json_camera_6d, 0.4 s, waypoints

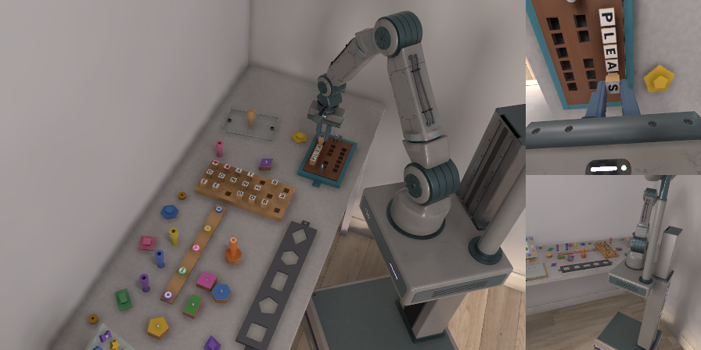R 199 -133 1904, -4 66 75, -92 -31 22, 18. Base. Camera 1413, 5 -66 -75
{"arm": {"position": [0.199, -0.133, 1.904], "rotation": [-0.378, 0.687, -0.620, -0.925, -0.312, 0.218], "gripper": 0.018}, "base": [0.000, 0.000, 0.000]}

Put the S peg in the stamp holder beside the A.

{"arm": {"position": [0.199, -0.117, 1.925], "rotation": [-0.379, 0.687, -0.620, -0.924, -0.313, 0.218], "gripper": 0.000}, "base": [0.000, 0.000, 0.000]}
